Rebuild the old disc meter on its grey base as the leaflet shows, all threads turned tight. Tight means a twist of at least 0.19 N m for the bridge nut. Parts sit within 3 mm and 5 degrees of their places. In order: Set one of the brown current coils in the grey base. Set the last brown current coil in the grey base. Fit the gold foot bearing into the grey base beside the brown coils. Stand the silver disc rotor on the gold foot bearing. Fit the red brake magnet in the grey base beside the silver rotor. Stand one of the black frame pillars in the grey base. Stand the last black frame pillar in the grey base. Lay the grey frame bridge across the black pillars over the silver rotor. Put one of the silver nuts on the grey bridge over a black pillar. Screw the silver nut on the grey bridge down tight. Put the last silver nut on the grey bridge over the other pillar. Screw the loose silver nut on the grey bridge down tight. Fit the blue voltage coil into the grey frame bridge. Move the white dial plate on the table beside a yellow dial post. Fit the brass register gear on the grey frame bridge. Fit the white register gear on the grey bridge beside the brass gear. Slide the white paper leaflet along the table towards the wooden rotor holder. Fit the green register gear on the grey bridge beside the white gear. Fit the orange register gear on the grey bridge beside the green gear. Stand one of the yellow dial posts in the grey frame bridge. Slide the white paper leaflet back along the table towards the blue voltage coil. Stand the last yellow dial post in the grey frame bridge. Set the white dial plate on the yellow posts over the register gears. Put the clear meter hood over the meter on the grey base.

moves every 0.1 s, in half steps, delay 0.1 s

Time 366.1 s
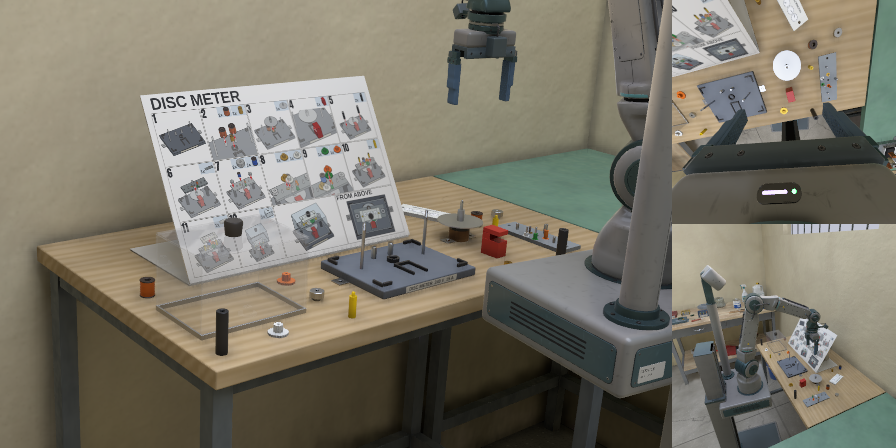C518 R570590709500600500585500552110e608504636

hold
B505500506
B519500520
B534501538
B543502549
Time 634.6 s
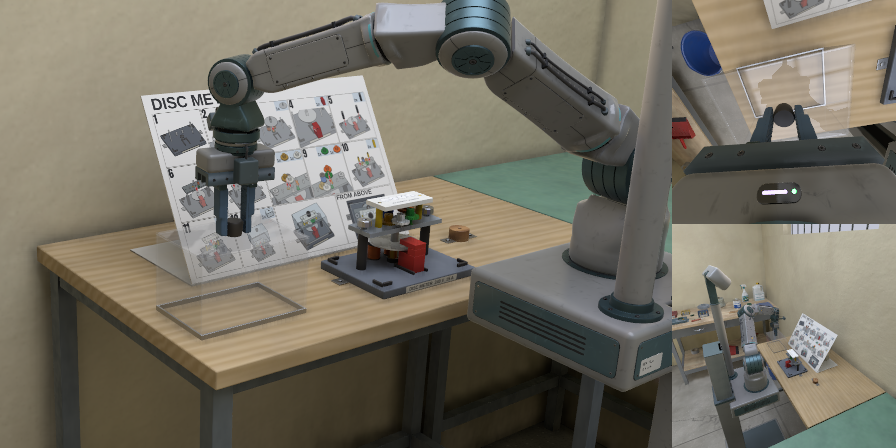C518 R468628613500600500584500554029e549545590

R500490500
R500476500502500499492e505498496
R501452502e510488499
R507428505e517474504
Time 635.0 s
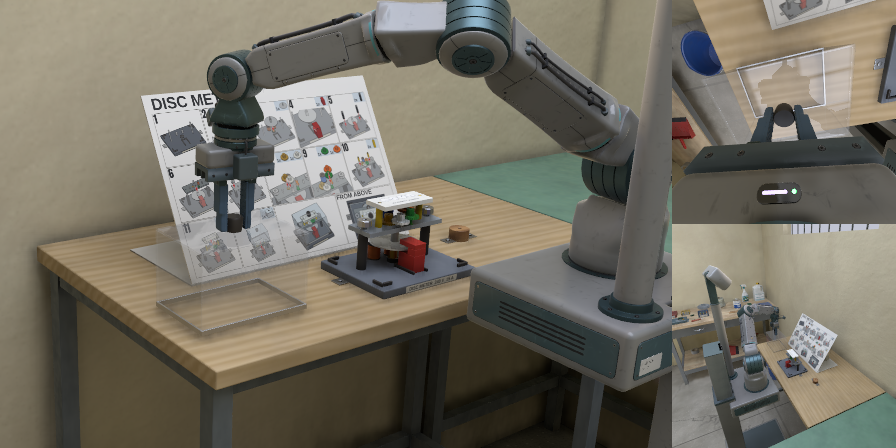C518 R468624613501600500584499554029e549544590

R517406514e527458511
R532396526
R548404536
R561416548
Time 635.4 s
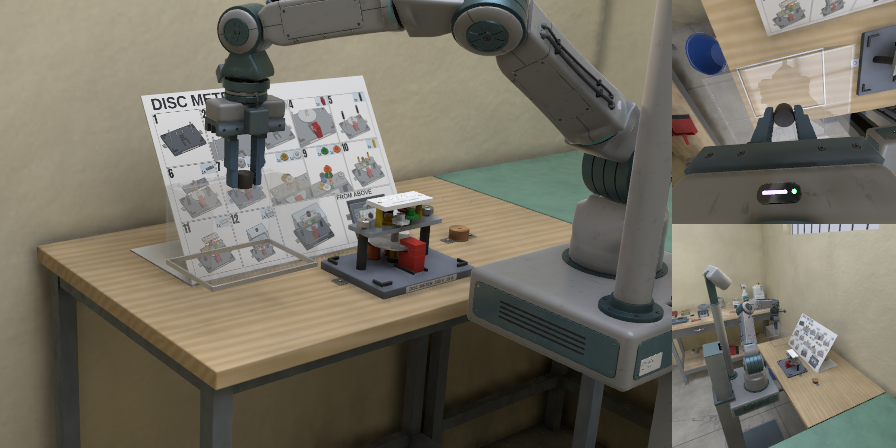C518 R474605618500600500584500554029e557534592

R574432558
R582446564e564440520
R585456567e565446521
R586462569e564448527
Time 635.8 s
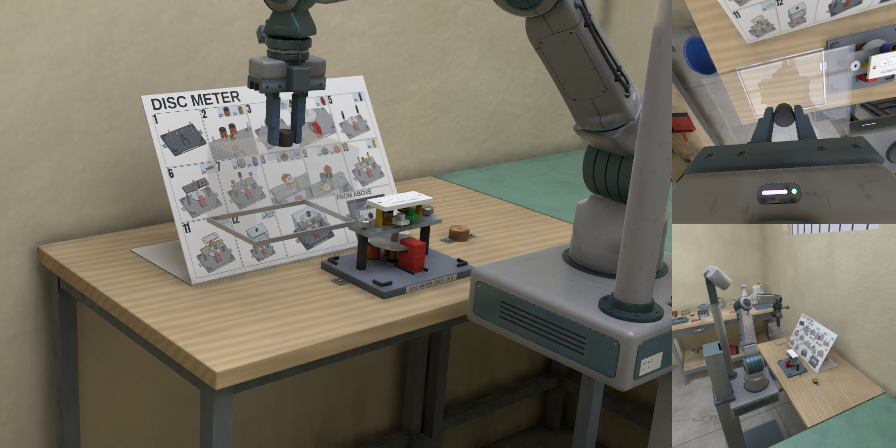C518 R490593631500600500584500554029e569521597

R587466570e567450533
R589468569e568452537
R587468570e570456543
R587470570e572458549
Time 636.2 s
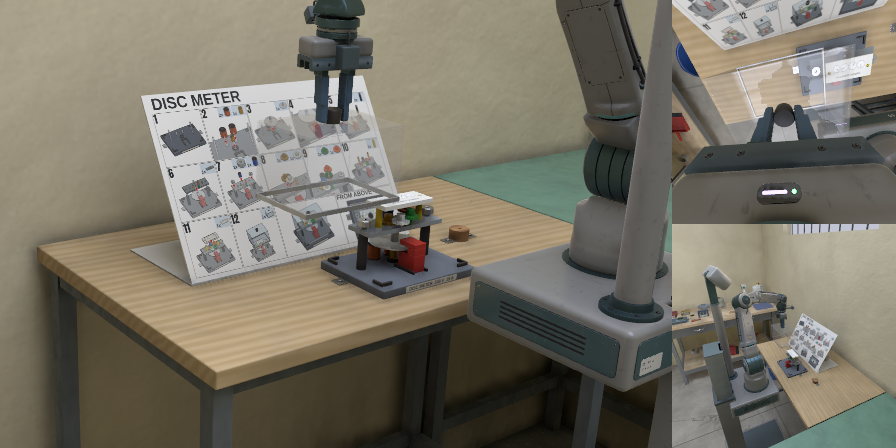C518 R507587645500600500584500554029e584511604

R589474572e576460554
R589476569e581464563
R586484566500500500500e582470570
R578498562e572478565
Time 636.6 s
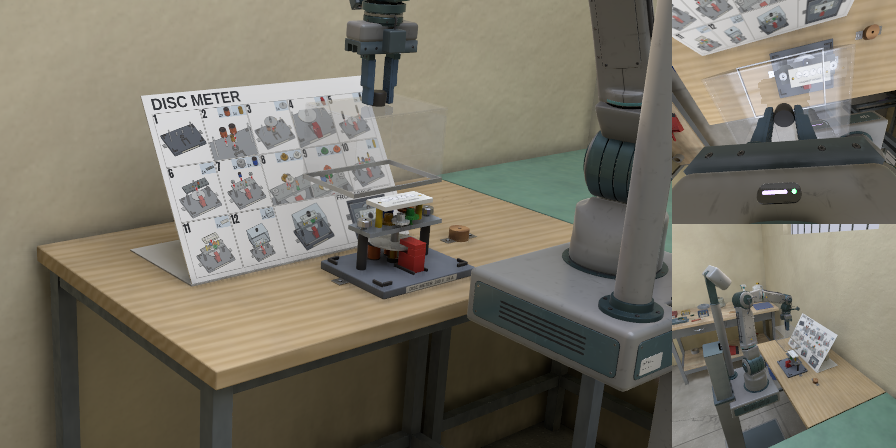C518 R525583659500600501584500554029e600504617

R561518548e543490532
R540536532e511498507
R521540516
R509534508
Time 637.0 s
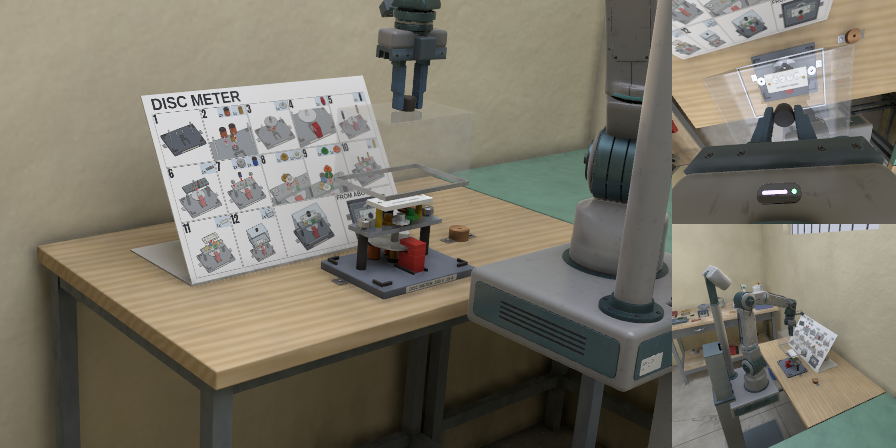C518 R535589667500600500584500554029e605503622

R503522503
hold
hold
hold
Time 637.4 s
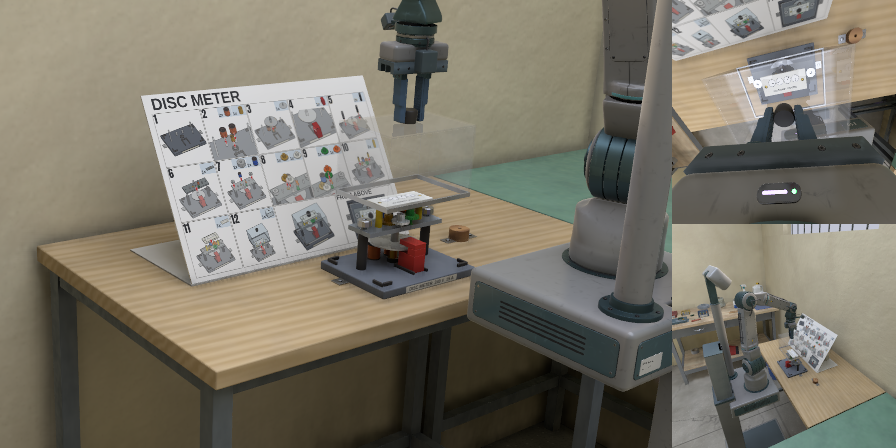C518 R535592667500600500584500554029e604503622

hold
R501510502
R503526503498500501500
R504548502
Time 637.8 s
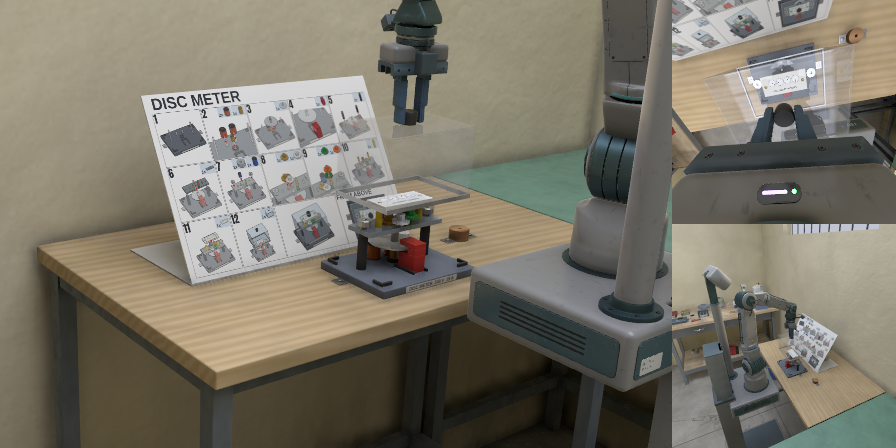C518 R535595667500600500584500554029e603503622

R501562502
R500574500
R500576500
R501570502
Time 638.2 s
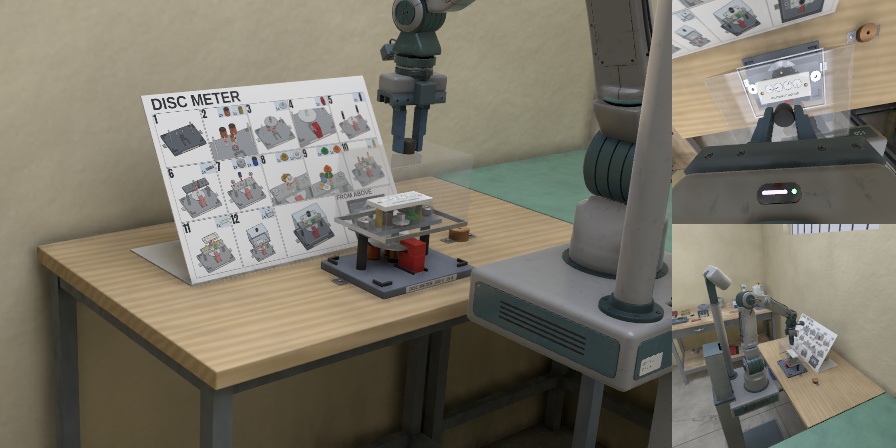C518 R535610667499600500584501554029e592506618

R501562502
R501546502
R503528500
R503510500
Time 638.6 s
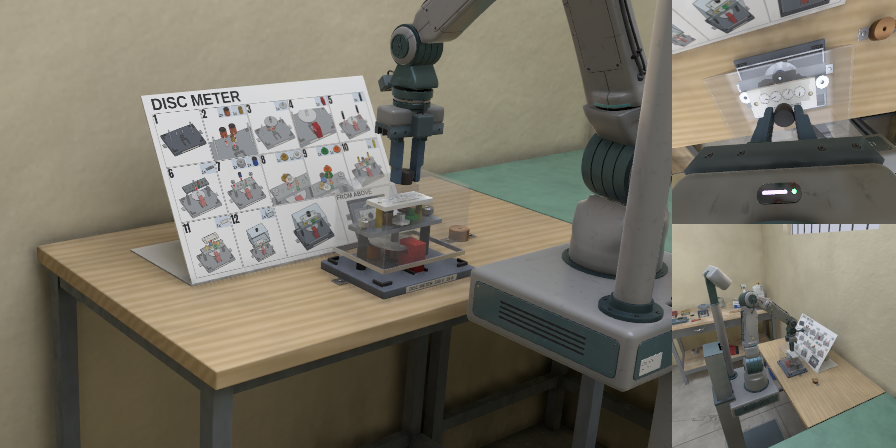C518 R536620668499600500584501554029e584509617

hold
R500498500
hold
R500498500
R497500500
R497502500500502500500e489506491
